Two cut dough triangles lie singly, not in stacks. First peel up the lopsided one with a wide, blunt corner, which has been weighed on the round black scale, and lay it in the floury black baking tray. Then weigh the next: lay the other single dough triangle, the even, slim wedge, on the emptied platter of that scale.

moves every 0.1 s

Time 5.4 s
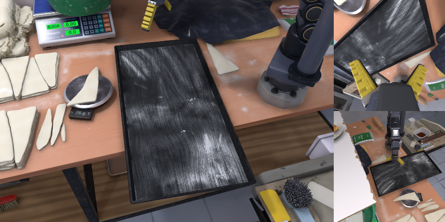C549 R496624448501600500547500588088e535546442

R500500500500500500496
R496504500500503502500
R490508500500508506493
R486511500500513508500
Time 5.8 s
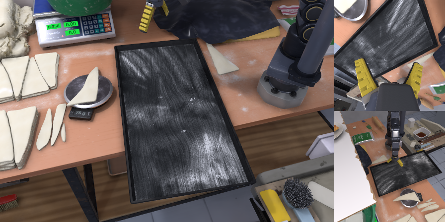C549 R494627448495600500554502584080e534547442

R483513501500515510494
R482514501499515511500
R481513501499515511493
R481512501498515511500
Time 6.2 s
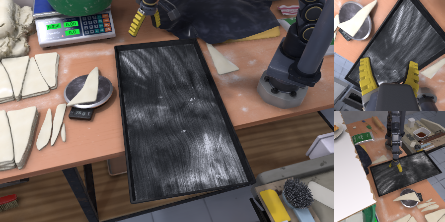C549 R486633448481598502570513570069e532551441

R482513501498514511494
R482513500497514511500
R482513500496514511493
R482514500496514511500
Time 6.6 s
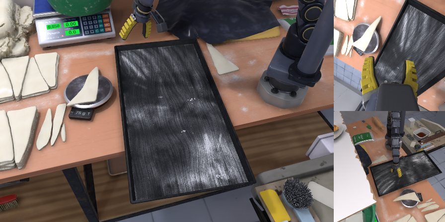C549 R478638448465594503580528552059e529556441

R482514501496514511493
R482514501495514512500
R482513500494513512493
R482513500494513512500
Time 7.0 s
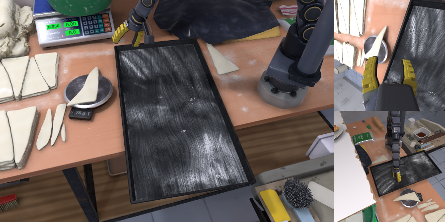C549 R470644448451587504583545533049e526563441

R482513501493513511493
R482514501493512511500
R481514501493512512493
R480516501492512512500
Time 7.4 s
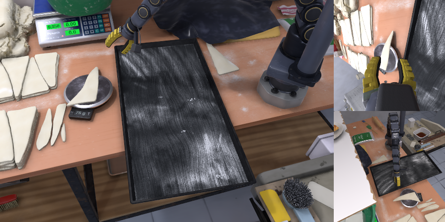C549 R462651448438578505578562511039e522571443

R479520502491512511495
R477525503493510510500
R477529502494507508500e490541501
R481529503497504505500
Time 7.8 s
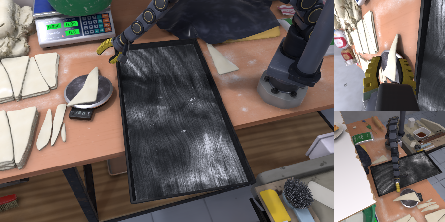C549 R452662449429570506570571494036e518586446

R486524502
R491515501
R497508500
hold
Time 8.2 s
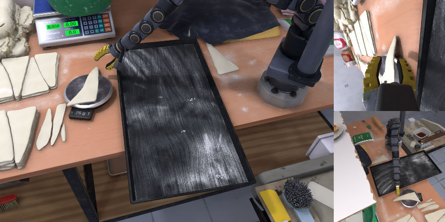C549 R449667449429570506569572494036e515594444

R499499500
hold
hold
R497502500
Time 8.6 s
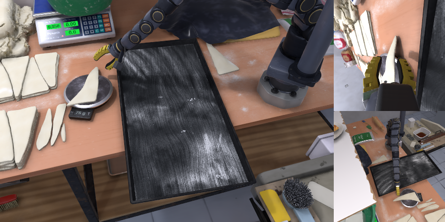C549 R448667449428570506569572494036e515594444

R493507501
R491511502
R491512501
R492512501
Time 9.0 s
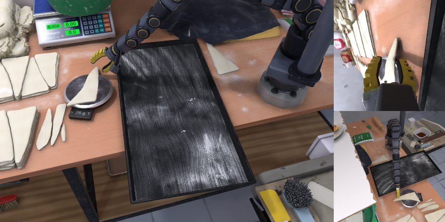C549 R444672450428570507569572494036e511599443

R492511500
R492510500
R492510500500500500481
R495508501
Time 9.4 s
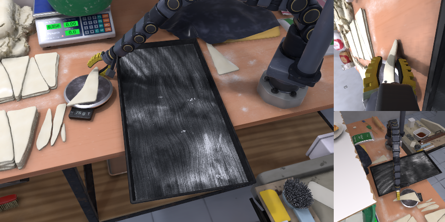C549 R441676450429570507569572494026e509604443

R497505500
hold
hold
R500499500500500500482
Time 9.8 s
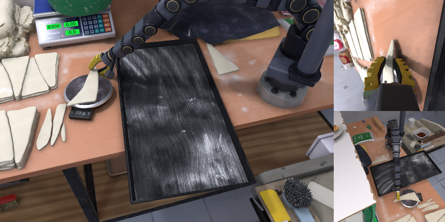C549 R440677450429570507569572494014e508606443

hold
hold
hold
hold
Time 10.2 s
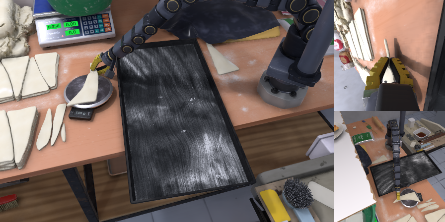C549 R440677450429570507569572494000e508605443

hold
hold
hold
hold
R499500499
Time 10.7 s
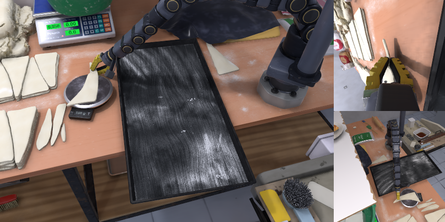C549 R440677450429570507569572494000e508605443

Re500500506
R500500499499499501500
hold
hold
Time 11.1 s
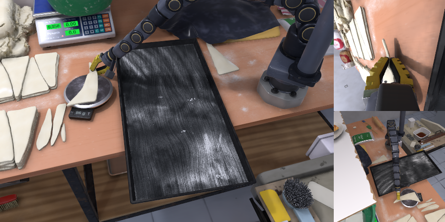C549 R440677450428569506569572494000e508606445

hold
R500501500
Re502502502
R500500499
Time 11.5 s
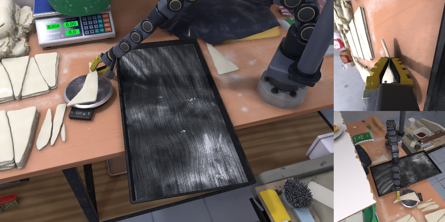C549 R440677450428569506569572494000e509606445

hold
R500495498e502497501
R500486496e503489498
R499477493500499500500
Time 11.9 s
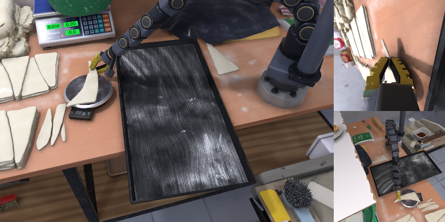C549 R441673449428569506569572494000e510604445

R499470491500498500500
R501467487500496499500
R502466482500494499500
R502463479499491500500
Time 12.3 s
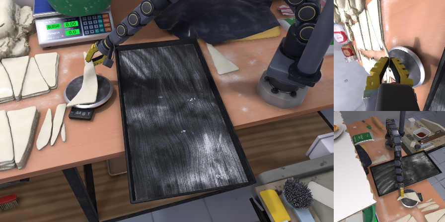C549 R441659442428570501570572499000e512592441

R503462477500488500500
R505460477500486500500
R506459478500485499500
R507457480500483499500e515476503
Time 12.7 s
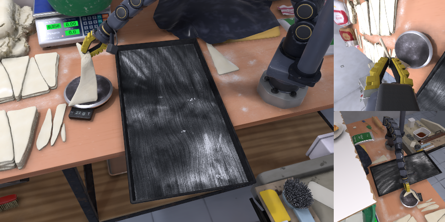C549 R443641433430570487569571514000e519582439

R508458482500481500500e513477506
R508461485499483501500
R506469489499486501500
R503479493500491500500
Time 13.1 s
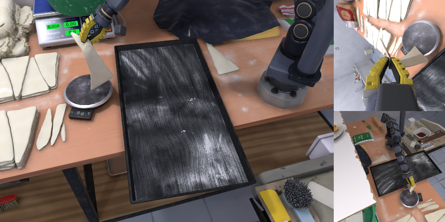C549 R446627427434570471564572528000e524574442

R501491497500496500500
hold
hold
R500499500
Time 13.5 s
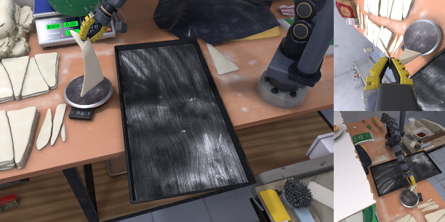C549 R446626427435570470563572530000e524573442

hold
hold
hold
R510501498501497498500e504493493
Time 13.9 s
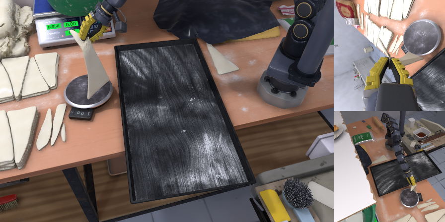C549 R447626427435570470563572530000e524572442

R522502496503494496500e510488486
R535503495506491494500e516483477
R544503494508488493500e519479471
R549502494508486492500e519477471
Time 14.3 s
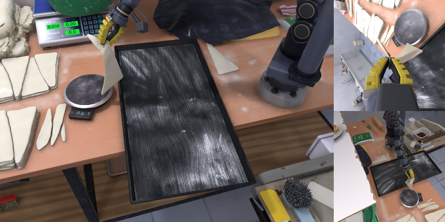C549 R460627425444576468564564543000e531566433

R552502493507485492500e519480474
R553504492506485491500e519482479
R552505494506485491500
R549513500505485491500
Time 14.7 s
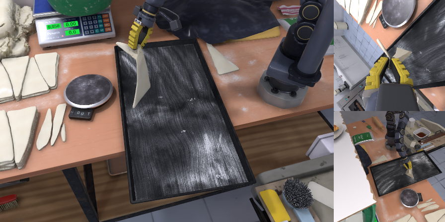C549 R485628423463586465558551564000e539558424

R542520508504487492500
R526530519503492494500
R510536527502497496500
R498538531501501498500
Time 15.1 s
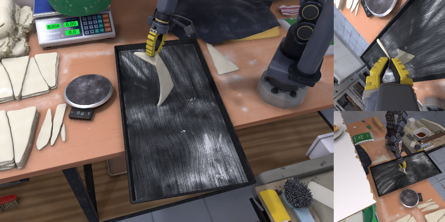C549 R494642432473590465555545571000e538563427

R492537532500504499500
R489536532500505500500
R489534532500505500500
R490533532500505500500
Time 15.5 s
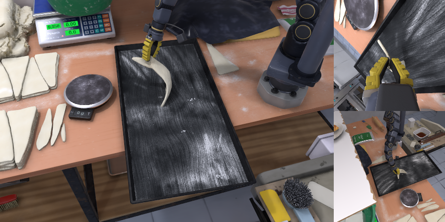C549 R489657445471590466560544567000e530573443

R490533530500505501500
R489531530500506501500
R491530529500506501500
R491527528500506501500
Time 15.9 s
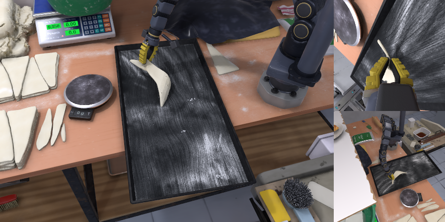C549 R485669456468589468564545563000e525584459

R491522525500506501500
R493518522500505501500
R494513518499504501500
R497506511499503501500
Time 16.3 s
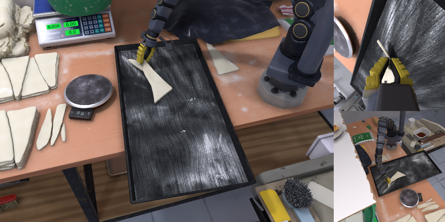C549 R482677466465588470568547557000e524592470

hold
hold
hold
R500501500500500500526
hold
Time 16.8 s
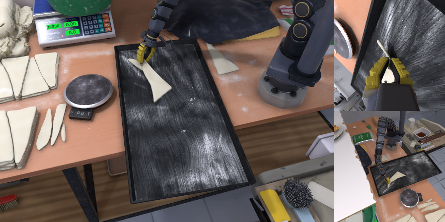C549 R482678466464588470568547557000e524593471

hold
hold
hold
hold
hold
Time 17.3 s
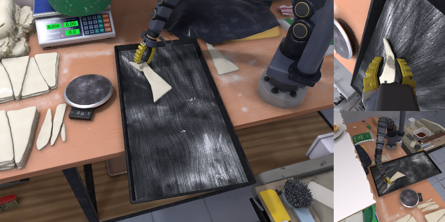C549 R482678466464588470568547557028e524593471

hold
R503492504
R506483509
R513478513501501498500
R521477514501502496506
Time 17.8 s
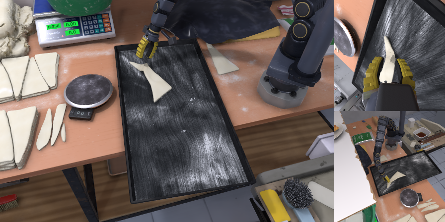C549 R485672469465589470569546556028e526587471

R532482511501503493500
R542488508502504490506e513480487
R548493505503505489500
R551496506503506488504
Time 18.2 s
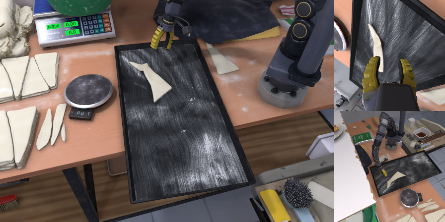C549 R502666474474593475577535553041e532578467

R551498505503506488500
R552500506503506488504
R553502505504506488500
R553502506504506488504
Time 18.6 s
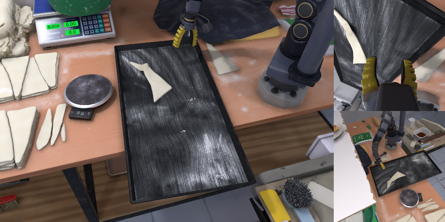C549 R521665476486597480585522547052e537574463

R552503506504506488500e508501493
R551506506504506489500e507504496
R544513507504505491500
R538520506503503494500
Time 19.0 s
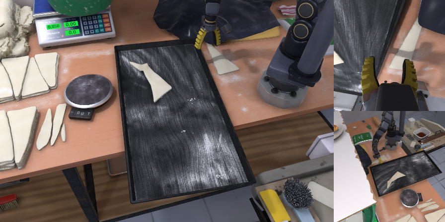C549 R545668479502599487592504539058e540575464

R526522505502502497500
R518520502
R509511501
hold
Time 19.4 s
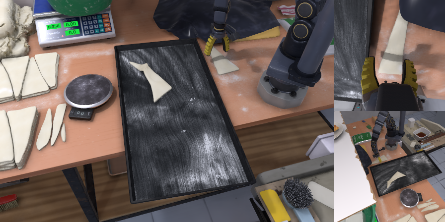C549 R553676480504599489592501538058e542579474

R500500500
hold
R500501500
R501502500500500499500
R503504500
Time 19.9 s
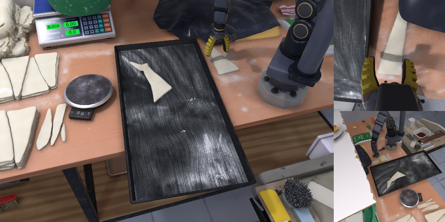C549 R554676480505599489592500538058e542580474

R503505500
R503505500499500500500
R504504501
R503504501
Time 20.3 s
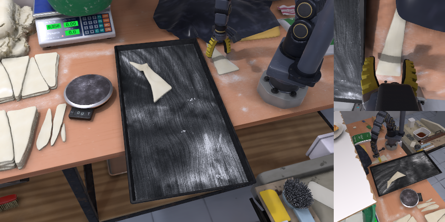C549 R555678480505599488592500538058e543581477

R501505501
R500506501
R500506500
R500505500
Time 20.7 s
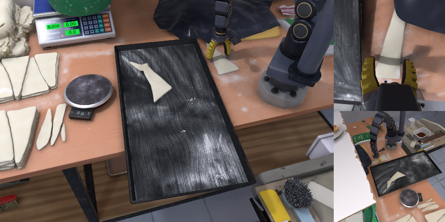C549 R555681480505599488592500538058e543584480

R500505500
R500506500
R500506500
R500506500
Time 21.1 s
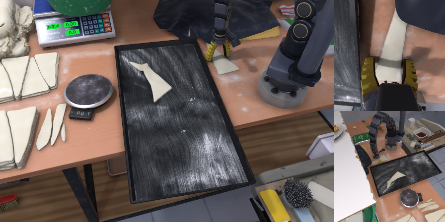C549 R555683480505599488592500538059e544585482

R500500500
hold
hold
hold
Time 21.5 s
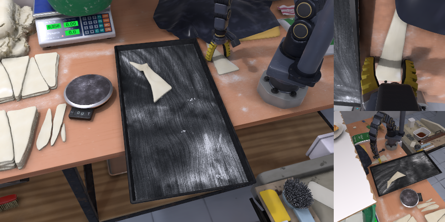C549 R555683480505599488592500538058e544585481

hold
hold
R501500500500500500460
R501500500500500500460
R499501499499500501461
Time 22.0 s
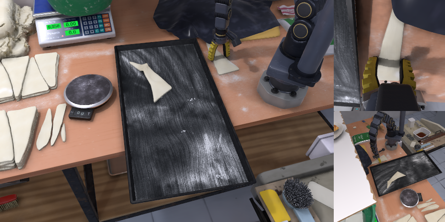C549 R556682481506599489592499538041e544585481

hold
R498501499
R497492497
R498480496
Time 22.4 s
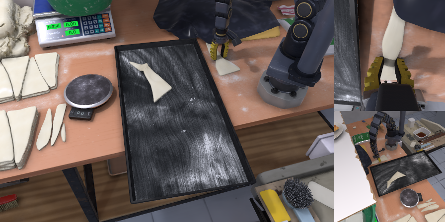C549 R556681480505599488592500538022e544583480

R499469495500498500500
R497463494500497501500
R493458492501493501500e501469453
R492465493501492501500e500477458
